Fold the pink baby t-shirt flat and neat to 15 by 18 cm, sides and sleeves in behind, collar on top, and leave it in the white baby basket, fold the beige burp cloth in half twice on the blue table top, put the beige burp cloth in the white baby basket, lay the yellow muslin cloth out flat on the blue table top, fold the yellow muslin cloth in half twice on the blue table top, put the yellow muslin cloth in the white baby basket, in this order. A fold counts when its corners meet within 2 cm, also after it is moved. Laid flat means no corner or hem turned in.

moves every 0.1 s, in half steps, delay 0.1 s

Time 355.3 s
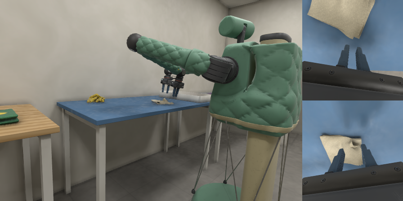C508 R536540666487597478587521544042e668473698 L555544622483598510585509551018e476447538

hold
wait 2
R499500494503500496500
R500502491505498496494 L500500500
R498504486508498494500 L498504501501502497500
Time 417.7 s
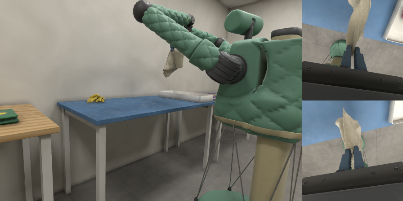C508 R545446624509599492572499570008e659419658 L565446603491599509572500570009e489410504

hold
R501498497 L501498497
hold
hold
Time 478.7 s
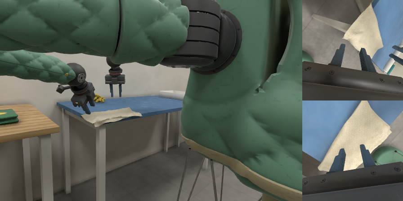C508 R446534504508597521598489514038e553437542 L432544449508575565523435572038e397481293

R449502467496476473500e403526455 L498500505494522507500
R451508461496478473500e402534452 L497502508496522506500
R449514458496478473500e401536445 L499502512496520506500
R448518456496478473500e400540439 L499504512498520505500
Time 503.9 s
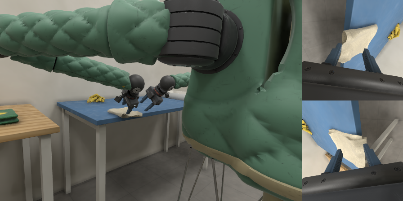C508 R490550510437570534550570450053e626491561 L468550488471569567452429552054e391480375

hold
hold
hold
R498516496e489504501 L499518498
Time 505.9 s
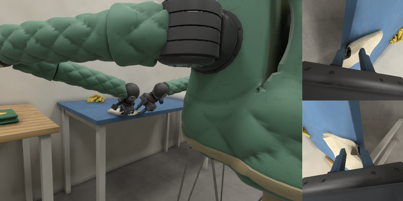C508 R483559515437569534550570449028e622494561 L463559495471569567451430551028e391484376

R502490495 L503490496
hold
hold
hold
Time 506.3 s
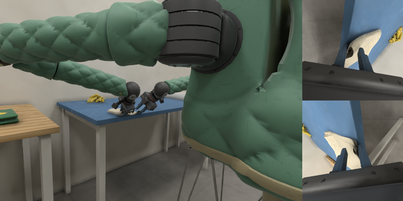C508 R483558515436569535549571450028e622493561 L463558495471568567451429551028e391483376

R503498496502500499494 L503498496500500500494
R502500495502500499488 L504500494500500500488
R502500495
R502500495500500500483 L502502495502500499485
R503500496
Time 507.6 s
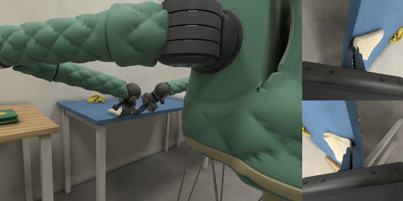C508 R484559514436568535549571450004e623494561 L464559494471568567451429550004e391485376

hold
hold
R499486498498500496500 L497484499496500497500
R496470502495500494500e494492501 L496468502496500495500e500470500
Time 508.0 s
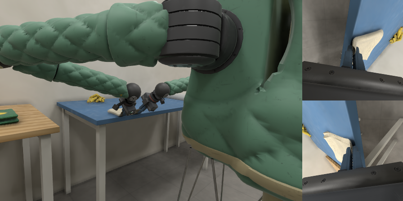C508 R484558514437569535550571449003e622494561 L464558494471569566450430551004e391484376

R494454505491500491500e491462504 L494452505492500493500
R492442506489500492500e487444504 L494444505489500490500
R490438507488500488500 L490438507487500486500
R486442509486500485500 L487442510486500485500
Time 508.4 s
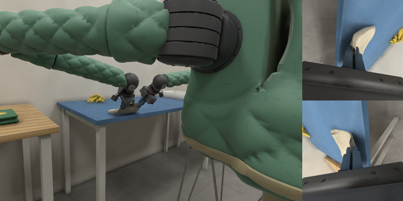C508 R482547515442576529555562444003e621484562 L462547495477576561445438556004e391473374

R483440515482500482500 L482440513482500482500
R484440517479500479500 L481440516480500481500
R484440517479500479500 L483440515477500480500e506452504
R485438514479500479500 L485438516479500479500e509456509
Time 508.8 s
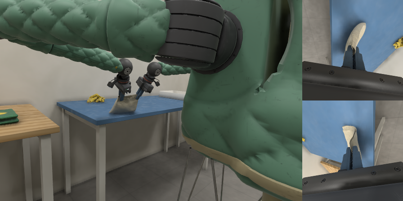C508 R479534519455588517563545436003e618473562 L458535499488587549437456564004e392461373

R487442510479500479500 L488442512479500479500
R486446509479500479500 L489446510479500479500
R487446510479500479500 L486448509479500479500
R489448510479500479500e459476497 L488450508480500481500
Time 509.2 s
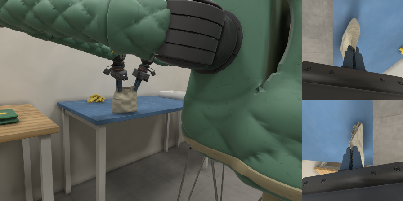C508 R475521523471596500568521430003e612466561 L455522503505595532431480570004e393455374

R490448507482500482500e466478498 L492450506483500484500
R493448503487500486500e468482498 L494448505486500485500
R496448500490500489500e472484498 L495446503488500488500
R496442502491500491500 L496442502492500493500
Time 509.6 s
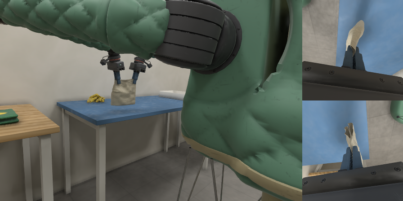C508 R474512524480598491570508429003e607461561 L454512504514596523430493571004e394452376

R496440502492500493500 L498442501493500494500
R497446499495500494500 L498446501493500494500
R497456499496500495500 L498456501496500495500
R498468501 L499468498498500496500e505492511
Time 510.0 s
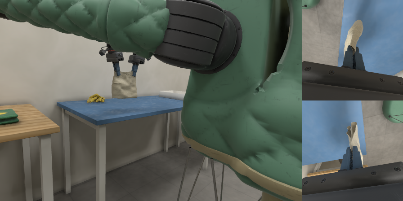C508 R473501525485598486570501429003e604457560 L453501505518597519430499571004e395448377

R499484498499500498500 L499482498e502500510
R503494496 Le502508513
hold
R501498497
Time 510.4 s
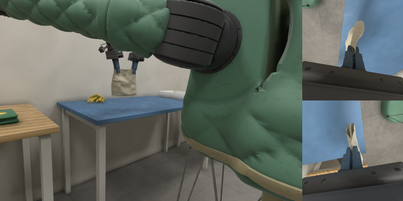C508 R473499525485598486570500429003e604456560 L453499505519597518430500572004e396447377

hold
hold
hold
hold
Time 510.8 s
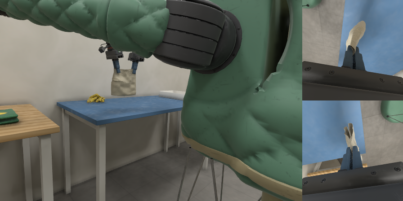C508 R473499525485598486570500429003e604456560 L453499505519597518430500571004e396447377

hold
hold
hold
hold
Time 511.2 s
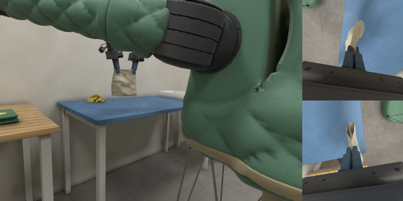C508 R473499525485598486570500429003e604456560 L453499505519597518430500571004e396447377

hold
hold
hold
hold
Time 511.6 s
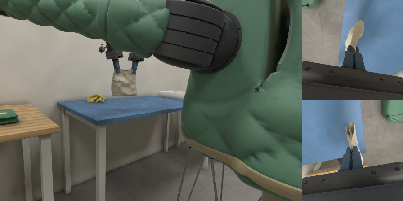C508 R473499525485598486570500429003e604456560 L453499505519597518430500571004e396447377

hold
B500498500
B501495500
B501491500
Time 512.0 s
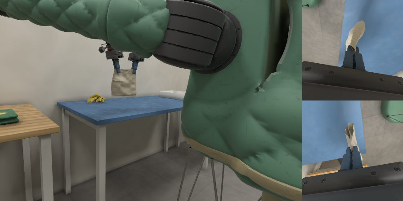C508 R473499525485598486570500429003e605456561 L453499505519596518430500571004e396447378

B501487500
B502484500
B502480500
B502476501
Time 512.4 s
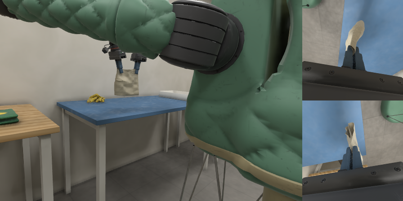C508 R478499531485598486570500429003e609456566 L458499511519596518430500572004e401447384

B503473501
B504469500
B504465500
B504462500
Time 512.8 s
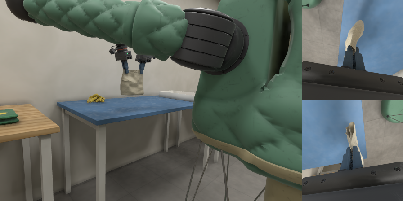C508 R486499541486598486570500429003e617456576 L466499521519596518430500571004e409447393

B504459500
L504496498 B504456500
B505454500
B505452500
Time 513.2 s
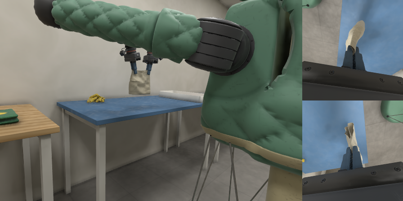C508 R499499555485598486570500429003e630456591 L479499535519597518430500571004e422447408

B505449500
B506447500
B506445501
B506442500
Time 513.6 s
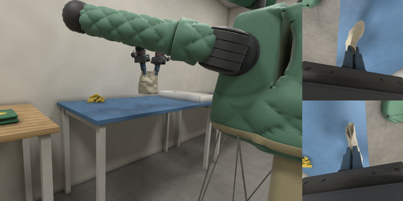C508 R514499573486598486570500429003e645456609 L494499553519596518430500571004e437447426

B506442500
B506438500
B507437501
B507437500
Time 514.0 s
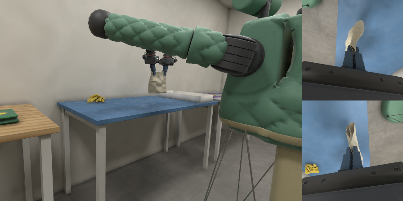C508 R531499593485598486570500429003e662456629 L511499574518597518430500571004e455447446

B507436500
B507434501
B507434501
B506436500
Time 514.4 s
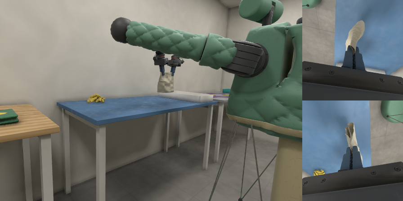C508 R549499616485598486571500429003e680456652 L529499596518597518430500571004e473447467

B507435500
B507434500
B507435500
B507436500
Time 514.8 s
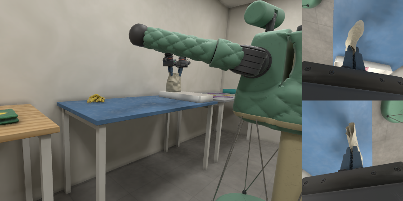C508 R568499637485598486571500429003e699456674 L548499617518597518430500571004e492447490

B506437501
B506437501
B506439500
B506441500
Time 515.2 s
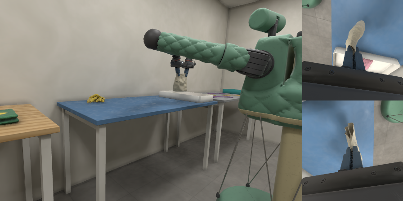C508 R586499659485598486571500429003e717456695 L566499639518597518429500571004e510447511

B506443500
B506445500
B506448500
B506449501
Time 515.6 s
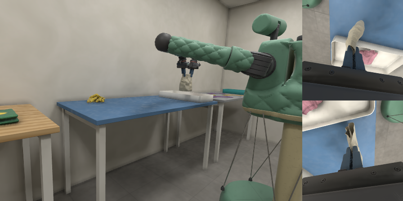C508 R602499678485598486571500429003e732456714 L582499658518597518429500571004e525447529

B505451501
B504455500
B505456500
B505459500
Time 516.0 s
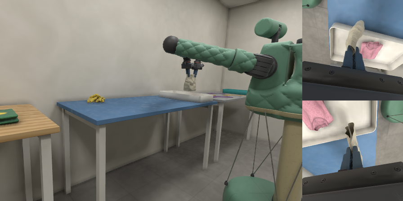C508 R616499695485598486571500429003e745456730 L596499675518597518429500571004e539447545

B504463500
B503466500
B503469500
B503473500
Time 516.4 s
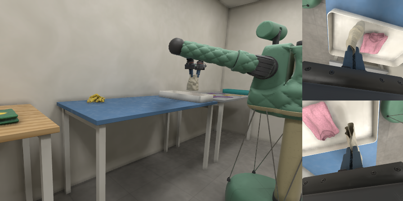C508 R626499706485598486571500429003e755456742 L606499686518597518429500571004e548447557

B503476501
B502480501
B501484500
B501487500
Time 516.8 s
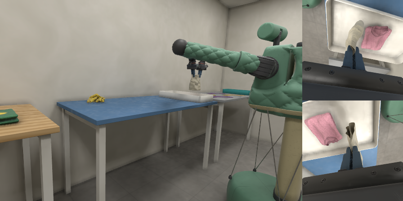C508 R630499712486598485571500429003e761456749 L610499692518597518429500571004e555447563

B501491500
B501495500
hold
hold
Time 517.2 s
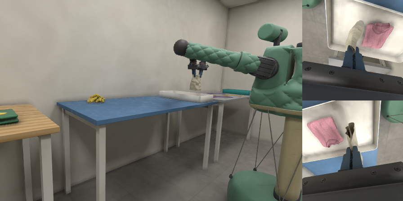C508 R632499714485598486571500429003e762456751 L612499694518597518429500571004e556447566

hold
hold
hold
R506500495496500497500 L506500495496500497500
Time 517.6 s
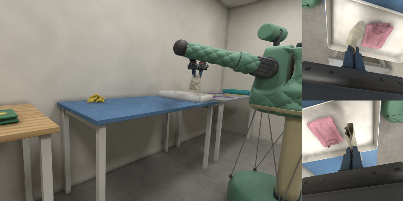C508 R632499714486598486571500429003e763456751 L612499694518597519429500571004e556447566

R512504492493500494500 L511504490495500494500
R518510487489500490500 L516510488490500489500
R524514484486502485500 L522514485484502485500
R527518483482502482500 L525520483483502484500
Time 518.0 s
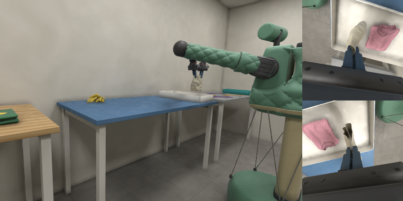C508 R636502712493597478570489429003e763458751 L615502692526596511430511571004e556450568

R527522483481500483500 L527522483482500482500
R525524483482500482500 L523522483482500482500
R521524483483502484500 L521526483483502484500
R515530484484500485500e483522501 L515530484484502485500
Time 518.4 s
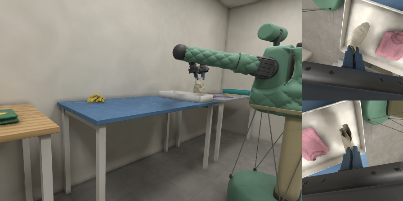C508 R641507709505593465567471432003e762463752 L621507689538592498433529568004e556456571

R511536486486500485500 L511536486485500487500
R507540488487500486500 L510542489487500486500e501536520
R508542489488500488500 L508542489487500486500e501540521
R507536492491500491500 L505534491489500492500e501534515
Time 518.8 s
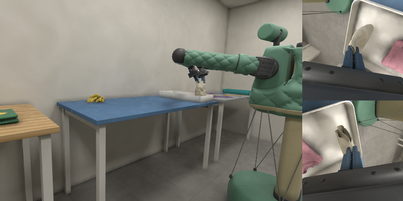C508 R643517707514588455563457436003e760468752 L623517687548587488437543565004e555463573

R506524493495500494500 L504526494493500494500
R502508495496500497500 L502510495
R500500496
hold
